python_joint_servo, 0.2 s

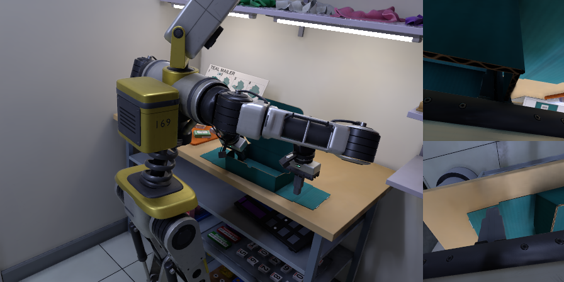R joints 82 56 -106 116 -107 70 -125, 383 -226 54, 5 1 -100, -13 99 0, 0. L joints 73 31 -112 115 -155 80 -71, 435 106 30, 60 7 -79, -12 99 0, 2. Torso joints 451. Base. Camera -516 -812 660, 59 70 -40, 78 -62 8
right.servo_j([1.434, 0.985, -1.842, 2.023, -1.862, 1.230, -2.173])
right.gripper.move(0.000)
left.servo_j([1.278, 0.540, -1.948, 2.012, -2.705, 1.391, -1.239])
left.gripper.move(0.002)
torso.move(0.451)
base.move(0.000, 0.000, 0.000)

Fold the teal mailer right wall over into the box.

right.servo_j([1.433, 0.992, -1.828, 1.844, -1.768, 1.219, -2.377])
left.servo_j([1.273, 0.536, -1.953, 2.011, -2.721, 1.396, -1.230])
left.gripper.move(0.000)
